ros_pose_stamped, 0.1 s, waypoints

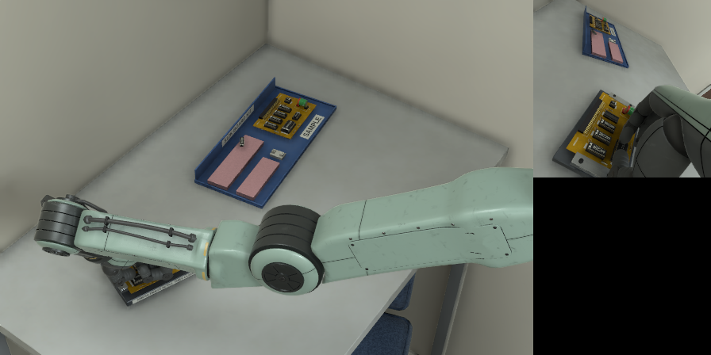R 706 164 31, 10 -3 -99, -35 -94 -1, 4, tips 22 38 129, 25 70 131, 8 52 89, -13 48 80. Base. Camera -57 782 1193, 45 -56 -69, -78 -63 1
pose: {position: {x: 0.7064, y: 0.1645, z: 0.0308}, orientation: {x: 0.983, y: -0.177, z: 0.050, w: 0.004}}
gripper: {position: 0.0037}
thumb: {thumb_x: 0.0224, thumb_y: 0.0383, thumb_z: 0.1288}
index: {index_x: 0.0245, index_y: 0.0699, index_z: 0.1310}
middle: {middle_x: 0.0079, middle_y: 0.0524, middle_z: 0.0894}
ring: {ring_x: -0.0132, ring_y: 0.0484, ring_z: 0.0795}
base: {forward: 0.0000, left: 0.0000, turn_left: 0.000}

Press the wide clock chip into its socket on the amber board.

pose: {position: {x: 0.7074, y: 0.1647, z: 0.0286}, orientation: {x: 0.983, y: -0.176, z: 0.051, w: 0.007}}
gripper: {position: 0.0000}
thumb: {thumb_x: 0.0224, thumb_y: 0.0413, thumb_z: 0.1288}
index: {index_x: 0.0245, index_y: 0.0649, index_z: 0.1310}
middle: {middle_x: 0.0078, middle_y: 0.0525, middle_z: 0.0896}
ring: {ring_x: -0.0132, ring_y: 0.0484, ring_z: 0.0797}
base: {forward: 0.0001, left: 0.0000, turn_left: 0.000}
